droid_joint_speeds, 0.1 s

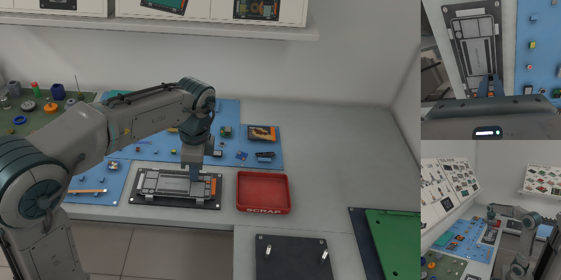R joints 31 -3 -14 108 -1 74 -124, 321 -258 30, 0 0 -100, 99 -17 0, 10. Torso joints 184. Base. Camera -253 -221 666, 73 -9 -67, -10 -99 3

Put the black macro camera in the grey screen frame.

[-0.02, -0.02, 0.02, 0.02, -0.01, 0.00, 0.04, 0.93, 0.000, 0.000, 0.000, 0.00]
